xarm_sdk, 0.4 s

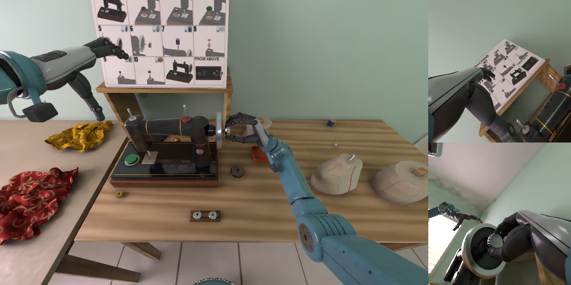R 565 -51 207, 0 100 -1, 26 1 97, 30, tips 16 24 124, 24 69 125, 6 68 125. L 534 237 367, 56 -18 -81, -77 26 -58, 96, tips 15 32 111, 21 -124 111, 4 -125 112. Base. Head 0 46. Camera 184 0 539, 70 0 -72, 0 -100 0
right.set_servo_cartesian([565.1, -50.6, 206.9, 90.4, -15.0, 179.8])
right.set_gripper_position(266)
right.move_thumb(15.7, 23.6, 124.2)
right.move_index(23.9, 69.0, 125.1)
right.move_middle(6.1, 68.2, 125.2)
left.set_servo_cartesian([534.0, 236.5, 367.3, -144.2, 0.2, -108.4])
left.set_gripper_position(850)
left.move_thumb(15.2, 31.9, 111.2)
left.move_index(21.4, -124.5, 111.0)
left.move_middle(4.1, -125.4, 112.2)
base.move(0.0, 0.0, 0.0)
head.move(0.0, 45.8)

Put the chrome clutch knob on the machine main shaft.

right.set_servo_cartesian([565.5, -43.0, 206.7, 90.4, -15.0, 179.8])
right.set_gripper_position(135)
right.move_thumb(17.2, 39.7, 120.2)
right.move_index(22.4, 60.2, 123.1)
right.move_middle(6.1, 60.5, 122.8)
left.set_servo_cartesian([534.0, 236.3, 367.4, -144.2, 0.2, -108.4])
left.move_index(21.8, -125.3, 110.5)
base.move(0.0, 0.1, 0.0)
